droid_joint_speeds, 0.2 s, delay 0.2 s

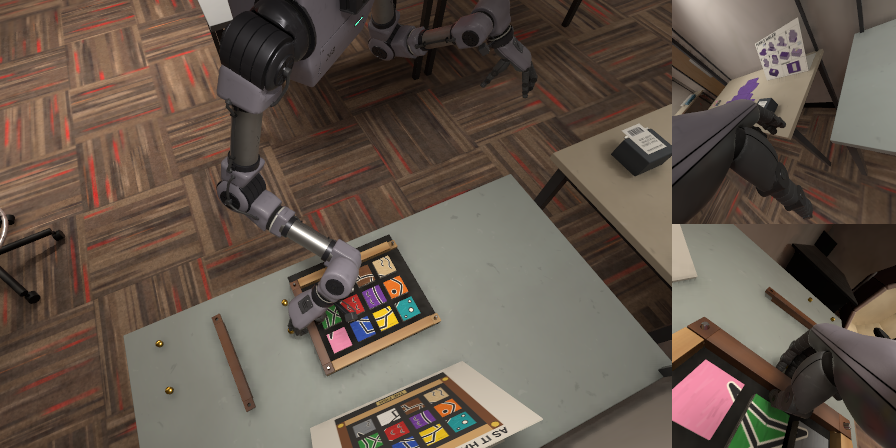R joints -17 16 93 -13 -97 128, 222 -472 36, 0 1 -100, -57 -82 -1, 25, tips 15 25 124, 22 65 125, 5 65 125, -12 43 56, -28 40 50. L joints -7 20 133 9 -90 22, 410 340 276, 0 0 -100, -98 -18 0, 96, tips 15 12 123, 26 -105 124, 5 -106 125, -16 -106 122, -40 -102 103. Torso joints 612. Base. Camera 447 -632 1031, -28 41 -87, 87 50 -5

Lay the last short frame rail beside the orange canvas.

[-0.29, 0.40, 0.56, 0.39, -0.31, 0.10, 0.71, -0.002, -0.007, 0.000, 0.001, 0.014, 0.000, 0.000, 0.019, 0.000, -0.001, -0.003, 0.023, -0.001, -0.005, 0.020, 0.00, -0.01, 0.00, -0.01, 0.00, -0.01, 0.00, 0.000, 0.000, 0.000, 0.000, 0.000, 0.000, 0.000, 0.000, 0.000, 0.000, 0.000, 0.000, 0.000, 0.000, 0.000, 0.000, 0.000, 0.000, 0.00]
